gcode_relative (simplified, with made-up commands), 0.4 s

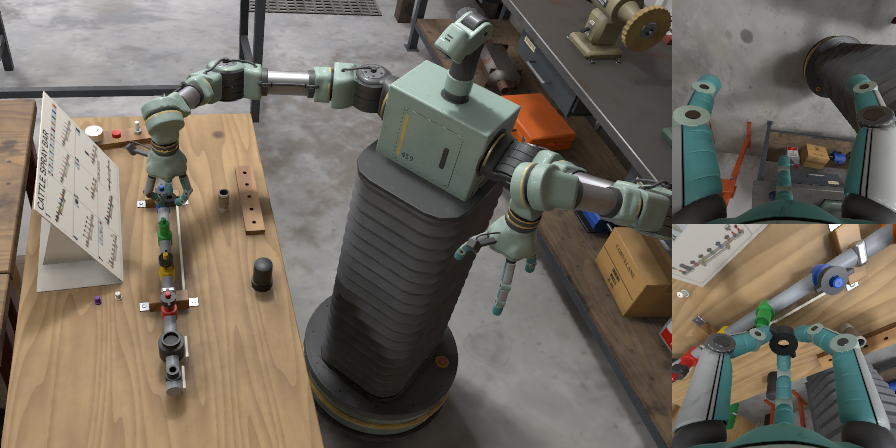R 548 -421 1036, -1 1 -100, -98 20 1, 28, tips 0 -22 146, 19 10 146, -19 11 146. L 381 326 1215, 0 0 -100, 0 -100 0, 142, tips 0 82 147, 71 -41 147, -71 -41 147. Base. Camera 1316 493 2154, -62 -36 -70, -60 79 13

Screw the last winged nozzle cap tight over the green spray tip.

T1 G91 G1 X22.0 Y9.0 Z-15.2 A-0.3 B-0.1 C7.5 S12.8
T2 G91 G1 X0.3 Y0.8 Z-0.3
